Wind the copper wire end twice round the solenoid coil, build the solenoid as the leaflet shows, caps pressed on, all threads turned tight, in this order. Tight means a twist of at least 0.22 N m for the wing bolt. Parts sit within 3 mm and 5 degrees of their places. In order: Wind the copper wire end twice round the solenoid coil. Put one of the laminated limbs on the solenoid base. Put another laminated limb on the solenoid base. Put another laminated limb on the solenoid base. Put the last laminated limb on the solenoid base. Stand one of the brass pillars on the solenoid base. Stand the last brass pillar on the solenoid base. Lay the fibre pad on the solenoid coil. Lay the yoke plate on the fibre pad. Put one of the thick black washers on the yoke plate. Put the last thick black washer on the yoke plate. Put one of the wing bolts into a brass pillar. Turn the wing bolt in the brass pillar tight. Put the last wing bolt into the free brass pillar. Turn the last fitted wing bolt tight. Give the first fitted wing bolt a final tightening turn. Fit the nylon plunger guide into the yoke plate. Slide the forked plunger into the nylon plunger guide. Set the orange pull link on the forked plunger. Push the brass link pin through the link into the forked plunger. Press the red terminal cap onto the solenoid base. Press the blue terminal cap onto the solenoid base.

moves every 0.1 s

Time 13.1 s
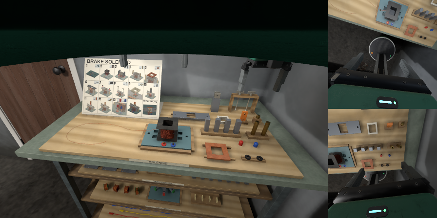C530 R582551370500600500600500497110e618531292 L495518328500600501600500498110e406478348

R499499499 L500499499
B500503494
B500512479
B501522461
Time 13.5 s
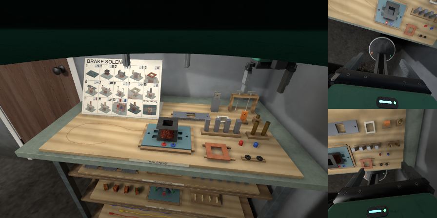C530 R585551367500600499600500493110e617531289 L496518328500600500600500494110e407477351

L496500498 B502528451
B502528450
B501523460
B500514476
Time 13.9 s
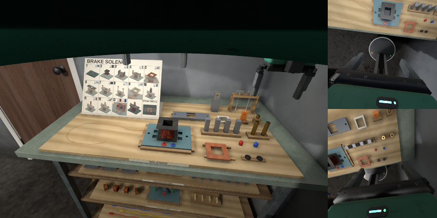C530 R588550357500600500598500480110e611531274 L495518330500600500598500481110e412478365

R504500499
hold
hold
hold
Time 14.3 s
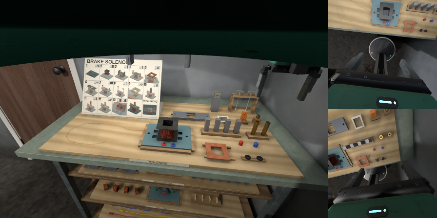C530 R590551356500600500598500479110e611531273 L497518330500600500598500480110e413478366

hold
hold
L492505500500510500496
L487512502500521500491
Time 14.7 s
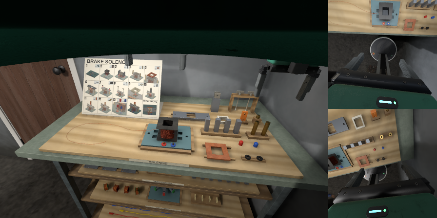C530 R590551356500600500598500479110e610531273 L495520331500600500595500470101e411478366

L483517503500529500500
L479520503500534500494
L477521504500535500500
L477520504500536500495
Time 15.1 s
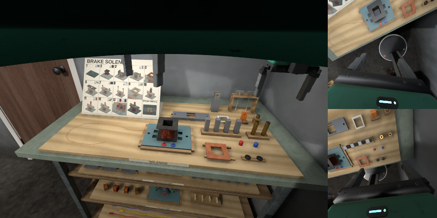C530 R590550356500600500598500479110e610531273 L486529335500600500568500427090e399477362

L478521504500536500500
L479521504500536500494e479493486
L478521504500536500500
L478520504501536500494
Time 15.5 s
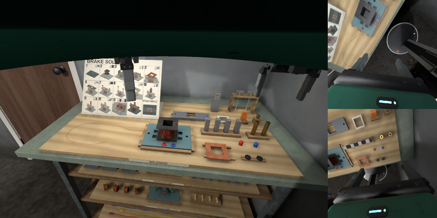C530 R590551356500600500598500479110e610531273 L477539340500600500520500402078e388475357

L479520504501536500500
L478520504500536500495
L478520505500535500500
L479521505500536500494e487492489
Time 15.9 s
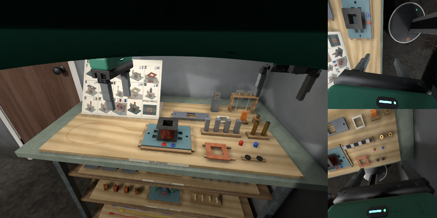C530 R589550356500600500598500479110e610531273 L469547344500600501472501404073e379473352

L479521504500536500500e489492490
L479520505501536500495e490494490
L478520504500536500500e491494491
L478520504500536500494
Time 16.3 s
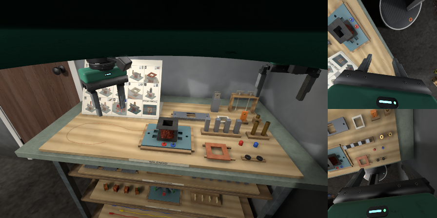C530 R589551356500600500598500479110e610531273 L459558349500600500421500439056e374470349

L479520504501536500500
L479521504501536500494
L478521504500536500500
L479520504500536500495
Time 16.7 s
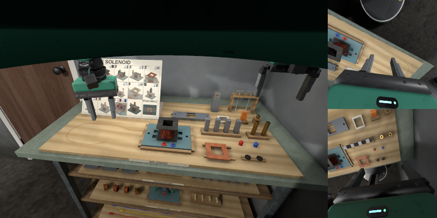C530 R589550356500600500598500479110e610531273 L451567353500600501401500489045e370468346

L479520505500536501500e498494500
L479520505501535501494e499494501
L479520505501536500500e499497499
L479521504500536500495e497505494
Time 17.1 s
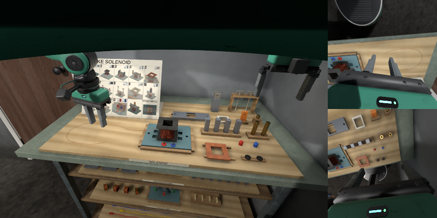C530 R589550357500600500598500479110e610531273 L442577358500600501410499543034e368467346

L479520504500536500500e497506494
L479520503500536500494
L479521504500536500500
L480523505500534500500
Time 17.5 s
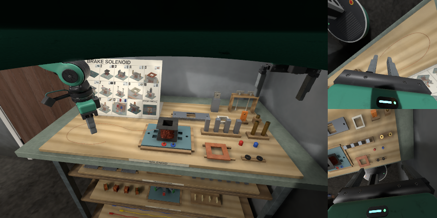C530 R589550356500600500598500479110e610531273 L433587362500600501446500584028e368468344

L485530504501526500500
L490535501501517500500
L495529499500509501500
L499517499500503501497
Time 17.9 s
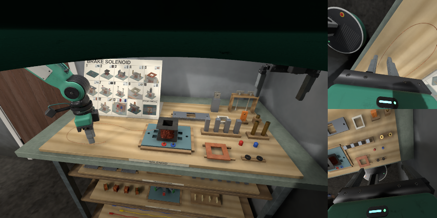C530 R589550357500600500598500479110e610531273 L429600364500600501466499594027e372473347

L501507499500500500497
L501501499
hold
hold
hold
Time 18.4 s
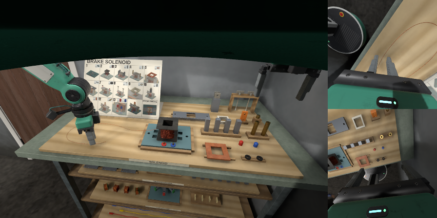C530 R589550356500600500598500479110e610531273 L429602364500600501466499594025e373475348

hold
hold
hold
L501498498
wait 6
L501500499
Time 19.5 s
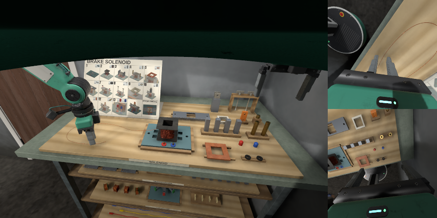C530 R589550356500600500598500479110e610531273 L430601364500600501465499594025e373474347

L500502500
L500504501
L500505500
L500505500
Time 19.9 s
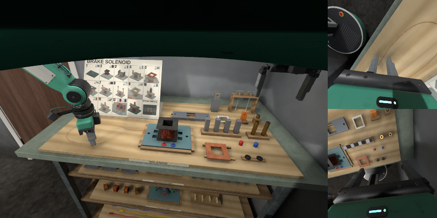C530 R589550356500600500598500479110e610531273 L429603365500600501465499594025e374476348

L500504501
L501504500
L501504499
L500503499
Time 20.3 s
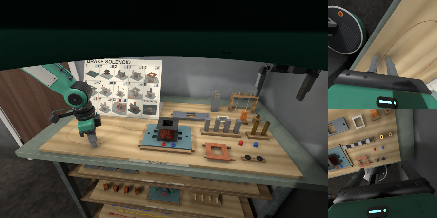C530 R589550356500600500598500479110e610531273 L430606365500600501465499594025e375477348

L500503499
L500503499
L500503499
L500499499
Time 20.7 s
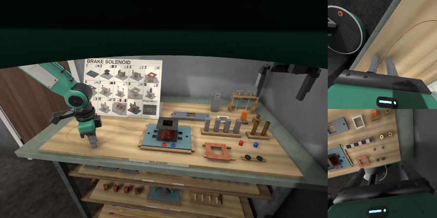C530 R589550356500600500598500479110e610531273 L430607365500600501465499594025e376478348

L501499499
hold
hold
hold
hold
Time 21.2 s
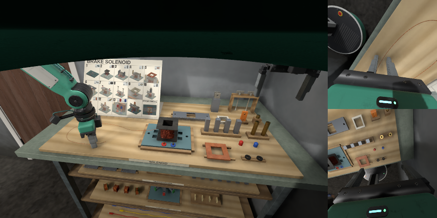C530 R589550356500600500598500479110e610531273 L430607365500600501465499594025e376478348

L500499499500500500475
hold
hold
L501499499
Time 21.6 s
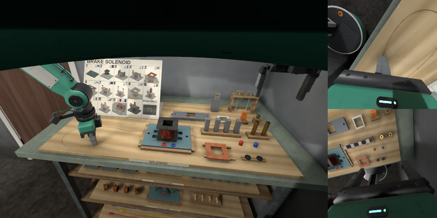C530 R589550356500600500598500479110e610531273 L430607365500600501465499594000e376478348

hold
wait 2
L506491499
L513481499501500500500
L526472499
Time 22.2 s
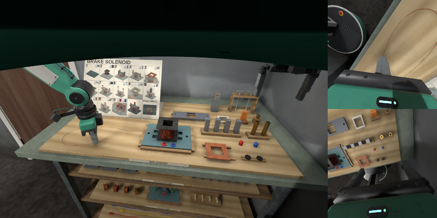C530 R589550357500600500598500479110e610531273 L431604365500600501466499594000e375476349

L539468499
L551474500
L559481501
L561483500500495501500
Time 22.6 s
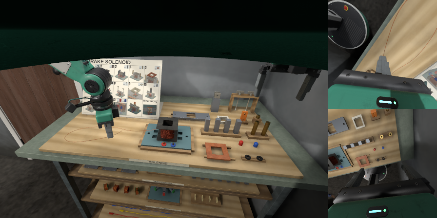C530 R589550356500600500598500479110e610531273 L450592361500600502466498594000e383476355

L560482500500488500500
L557479501500480499500
L552476501500472500500
L544475502500468500500e525507515
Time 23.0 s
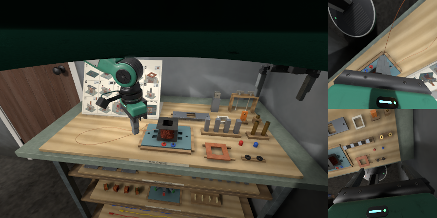C530 R590551356500600500598500479110e610531273 L478582355499600501440498580000e398481361

L537476503500466500500e522506512
L533477503501466500500e519507509
L531479502501466499500e519508508
L533481503500465499500
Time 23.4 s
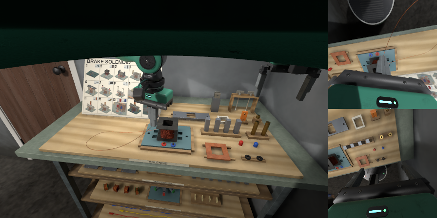C530 R590551356500600500598500479110e610531273 L493572353499600502408499539000e408484363

L535486504500465500500
L542496505500466500500
L548506509501467500500
L546517518501468500500
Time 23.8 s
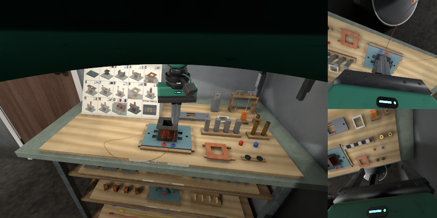C530 R590550356500600500598500479110e610531273 L512570352499600501401499487000e424492363

L540525530501469499500
L522528543501474499500
L505527552501479500500
L495526556501481500500
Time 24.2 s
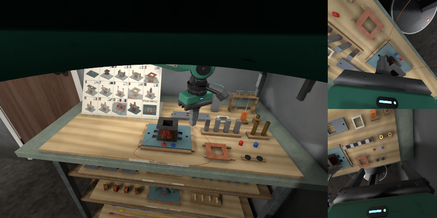C530 R590551356500600500598500479110e611531273 L527582367498600500414499449000e439500359

L490526556501481499500e523506499
L482525550501477499500e517506498
L473521542502472499500e509507497
L464516527502469500500
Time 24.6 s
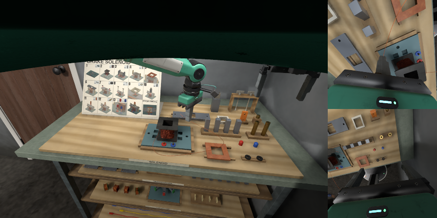C530 R590551356500600500598500479110e610531273 L526593390499600500438499422000e446503357

L456510512502466500500
L452506499501465500500
L450503491501466499500
L448502487501467499500
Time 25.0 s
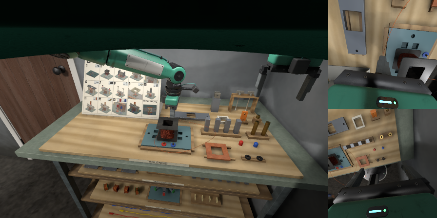C530 R590551356500600500598500479110e610531273 L507597396500600501485501401000e430506355

L445501486500468500500e453500483
L442501484500475500500e454497482
L440501484500483500500e453495478
L439501483499492500500e456493477
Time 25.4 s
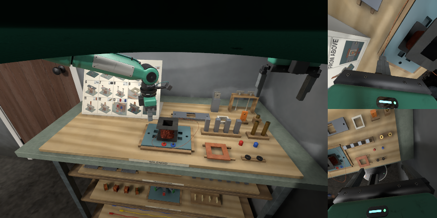C530 R590551356500600500598500479110e610531273 L484597395500600501522501402000e407505351

L439501483e459491477
L439501483500501500500e460488476
L440501483
L440500483500502500500
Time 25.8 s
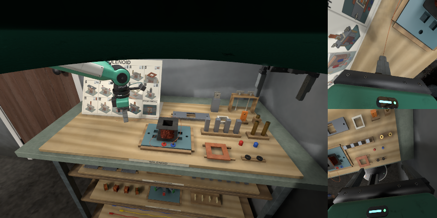C530 R589550356500600500598500479110e611531273 L452598394500600501525501403000e386500344

L439500483
L440501483500502500500
L442501482
L446500480500501500500e478484478
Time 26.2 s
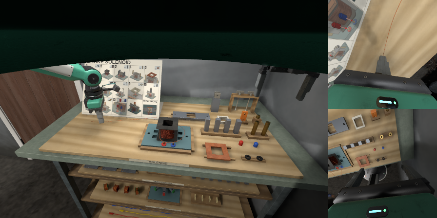C530 R589550356500600500598500479110e610531273 L425599393500600501522501402000e370494335

L451501476499502500500
L457501474
L462501471500501501500
L467501470500501500500
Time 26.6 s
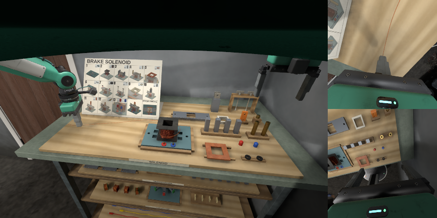C530 R589550357500600500598500479110e610531273 L402600386500600500520500402000e359487326

L470501469500502500500
L472503469
L476506471
L485511478
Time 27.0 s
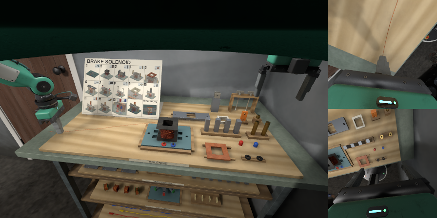C530 R589550356500600500598500479110e610531273 L387602376500600500518500402000e352483318

L493513486500501500500
L498508493
hold
hold
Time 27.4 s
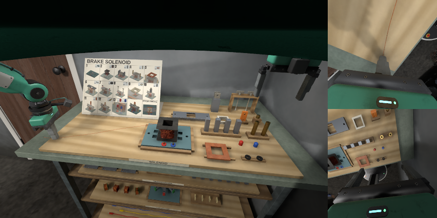C530 R589550357500600500598500479110e610531273 L384606373500600500517500402000e352484317

hold
L501499499500500500530
hold
hold
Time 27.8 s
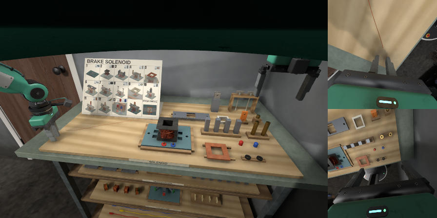C530 R589550356500600500598500479110e610531273 L384606373500600500517500402029e352484317

hold
hold
hold
L501492499500503500500
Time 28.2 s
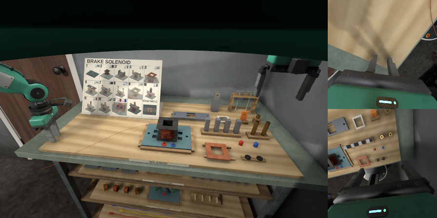C530 R589550357500600500598500479110e610531273 L385606373500600500517500401030e352484317

L502481500500508500500
L503479503500521501505
L506487506501538501500e499493506
L507494507500548500507
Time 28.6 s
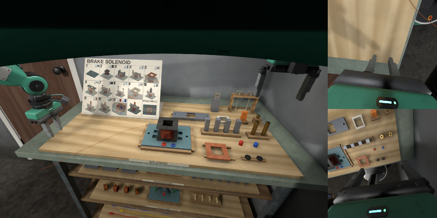C530 R589550356500600500598500479110e610531273 L386599375499600501474501403039e350480317

L507497507500551500500
L507499507500552500503
L507500507500552500500
L507499507500552500504
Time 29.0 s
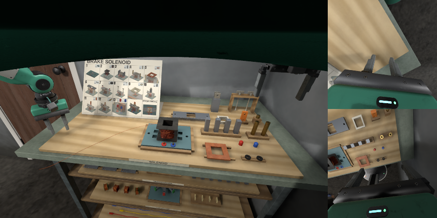C530 R589550357500600500598500479110e610531273 L390599378500600501413500450046e352480320

L507499507500553501500
L508499507500553501504e504500512
L508499507500552500500e504499513
L506499506500543500500
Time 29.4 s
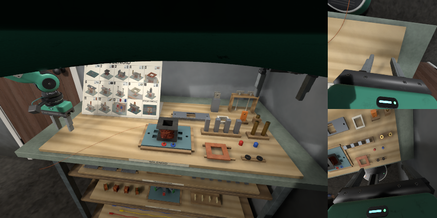C530 R589550357500600500598500479110e610531273 L394599381499600501404499527050e355480324

L504499503500527500500
L502499502501517500500
L502499501501514500500
L503499501500513500503e504490518
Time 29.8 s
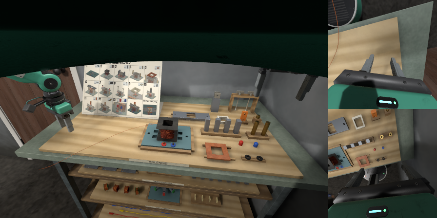C530 R589550356500600500598500479110e610531273 L395599381500600502415499552050e355480325

L502498501500509500500e504485521
hold
hold
hold
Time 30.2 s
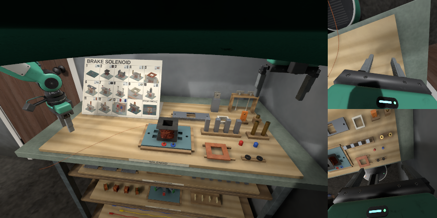C530 R589551357500600500598500479110e610531273 L395599382500600502418499557053e357476330

L500499498
hold
hold
hold
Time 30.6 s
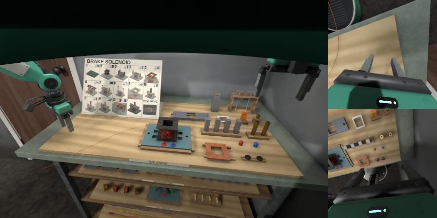C530 R589550356500600500598500479110e610531273 L395599382500600502418499557053e357476330

hold
hold
L505499492500499500497
L510499484500498500492
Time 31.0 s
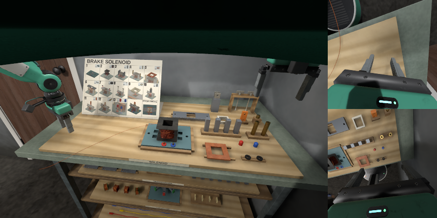C530 R589550357500600500598500479110e610531273 L395599381500600502417499556050e357476329

L517499475500497500500
L522499468500496500494
L524499465500496500500
L524500465500496500495
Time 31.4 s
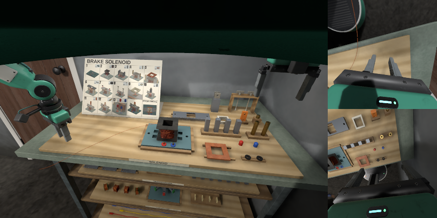C530 R589550356500600500598500479110e610531273 L402599364500600502414499551034e353476325

L524500465500495500500
L524499465500495500495
L524499465500496500500
L523500466499496500497e500503497
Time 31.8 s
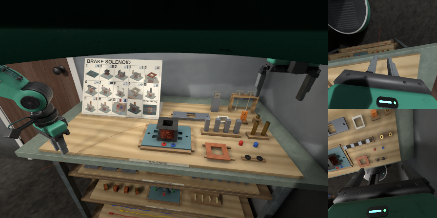C530 R589550356500600500598500479110e610531273 L408600347499600502411498545026e351477320

L517500474499497500500
L512500483500498500500
L507500491
hold
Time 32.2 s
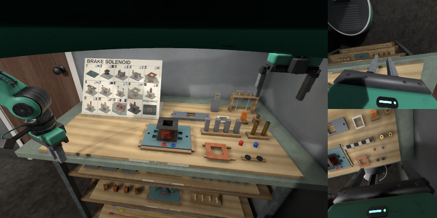C530 R589550356500600500598500479110e610531273 L411600340499600502410498543026e351478320

hold
L500499499
hold
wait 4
L498506503500505500500
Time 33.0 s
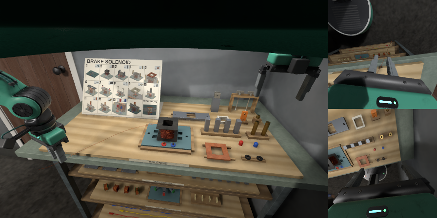C530 R589550356500600500598500479110e610531273 L411600341499600501410499544026e351478320

L495513506500509500500
L497519504500507500500
L499521501500503500500
L501517499
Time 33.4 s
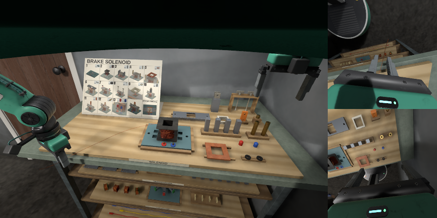C530 R589550357500600500598500479110e610531273 L410609343499600501414499551026e354482323

L500511499
L501505498
hold
hold
L500499500500500500474
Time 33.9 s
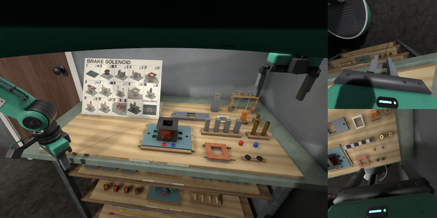C530 R589550356500600500598500479110e610531273 L410611342499600501414499551026e356484323

hold
hold
hold
hold
hold
